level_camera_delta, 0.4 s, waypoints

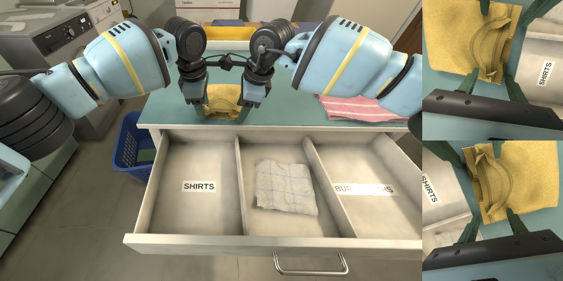R 91 328 419, -16 97 17, 11 -16 98, 59. L -23 329 429, 15 98 15, -11 16 -98, 59. Base. Head 0 48. Camera 1150, 0 74 67, 100 0 0

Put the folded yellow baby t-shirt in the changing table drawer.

R500505501 L500504500 B500500500
